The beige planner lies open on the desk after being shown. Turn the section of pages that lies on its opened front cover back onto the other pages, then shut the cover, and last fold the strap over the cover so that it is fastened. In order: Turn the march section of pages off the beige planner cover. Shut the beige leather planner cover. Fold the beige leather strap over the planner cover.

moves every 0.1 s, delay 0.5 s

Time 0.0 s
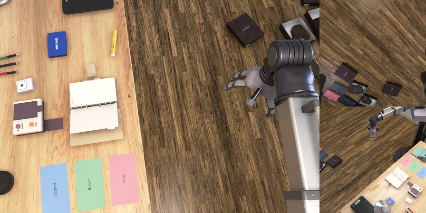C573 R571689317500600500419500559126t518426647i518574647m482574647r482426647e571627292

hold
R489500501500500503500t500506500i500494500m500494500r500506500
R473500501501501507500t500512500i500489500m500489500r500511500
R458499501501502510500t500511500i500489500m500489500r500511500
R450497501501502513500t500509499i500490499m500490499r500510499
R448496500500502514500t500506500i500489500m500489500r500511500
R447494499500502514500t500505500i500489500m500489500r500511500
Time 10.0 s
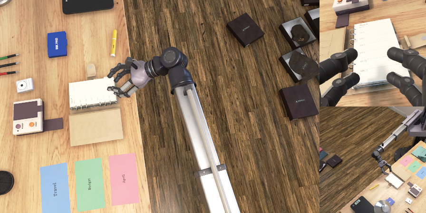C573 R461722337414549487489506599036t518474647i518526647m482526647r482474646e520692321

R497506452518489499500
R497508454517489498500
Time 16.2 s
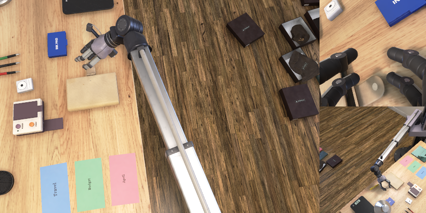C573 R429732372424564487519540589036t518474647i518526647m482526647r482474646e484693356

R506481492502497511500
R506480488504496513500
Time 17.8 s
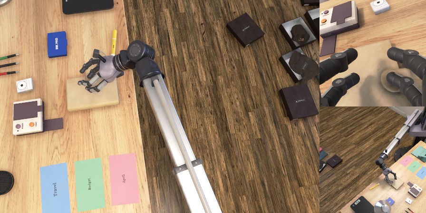C573 R435725346417553485497522598036t518474647i518526647m482526647r482474646e494692331

R501503499t500497500i500503500m500505501r500498500
R502496500498500503500
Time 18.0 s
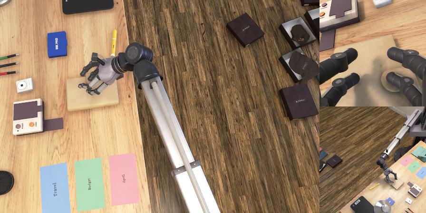C573 R434726345419556486498521598036t518474647i518526647m482525646r482474646e493692330

R505488501497500508500m500506501r500498500
R513478503497500512500t500497500i500503500m500506501r500496500
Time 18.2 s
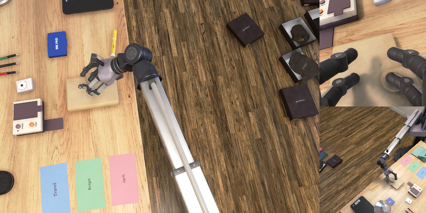C573 R434727345419557487498520598036t518474647i518526647m482525646r482474646e493692330

R523473505497500514500m500503500
R532474508497500514500t500496500i500505500m500503500r500495500
R536476508497500513500t500498500i500503500m500501500r500497500
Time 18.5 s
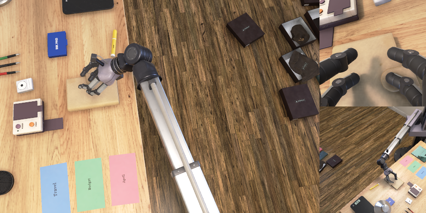C573 R435726345418556487498520598039t518473647i518527647m482526646r482473646e494692330

R539480509498500510500t500495500i500505500m500504500r500495500
R541484510499500508500t500497500i500502500m500502500r500498500
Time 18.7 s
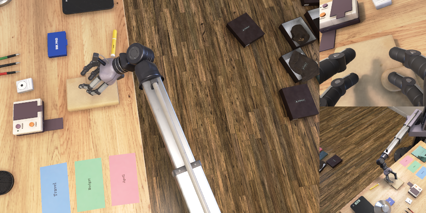C573 R436723345415550485496522598042t518471647i518529647m482530647r482472646e499692331

R543488510499500506500t500494500i500506500m500506500r500494500
R541491509499500504500t500496500
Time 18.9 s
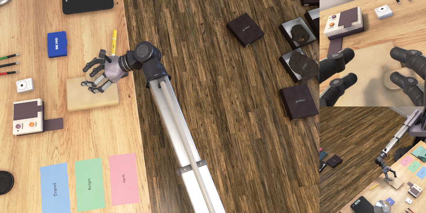C573 R442717347410541485494523597046t518469647i518530647m482532647r482469646e507692333

R526495506
R508498502500499501500r500499500
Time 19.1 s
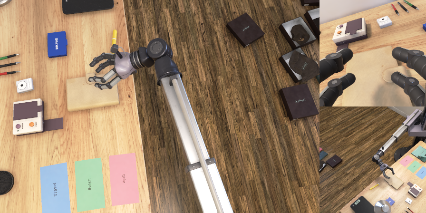C573 R449712348407533484492525597050t518467647i518533647m482533647r482467646e516692335

hold
hold
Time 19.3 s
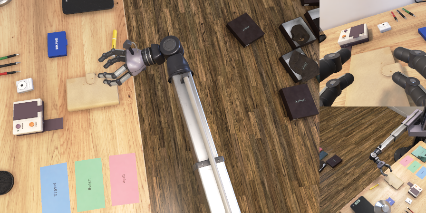C573 R458709351405527484491525596054t518465647i518535647m482535647r482465646e525692337

hold
hold
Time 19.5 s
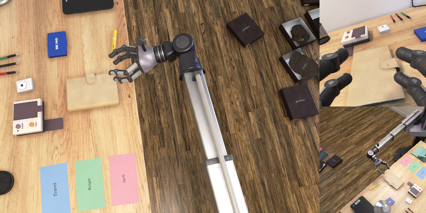C573 R467707352404525484490525596061t518462647i518538647m482538647r482462646e531692338

hold
hold
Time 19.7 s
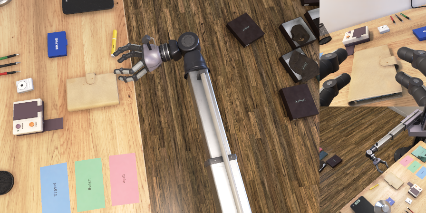C573 R467707353404524483489525596062t518461647i518539647m482539647r482461646e531692338

hold
hold
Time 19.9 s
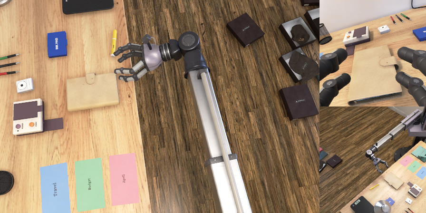C573 R468707353404524483489525596062t518461647i518539647m482539647r482461646e531692338

hold
hold
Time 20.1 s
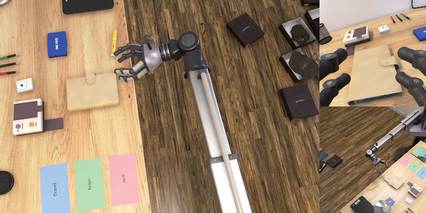C573 R468707353405524483489525596062t518461647i518539647m482539647r482461646e531692339

hold
hold
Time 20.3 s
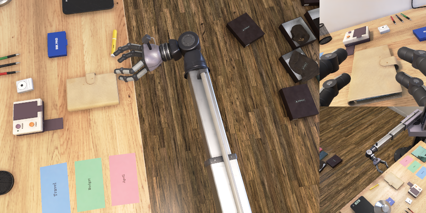C573 R467707353405524483489525596062t518461647i518539647m482539647r482461646e531692339

hold
hold
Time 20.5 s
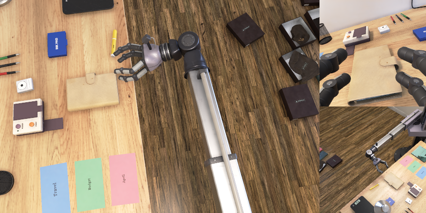C573 R467707353405524483489525596062t518461647i518539647m482539647r482461646e531692339

done
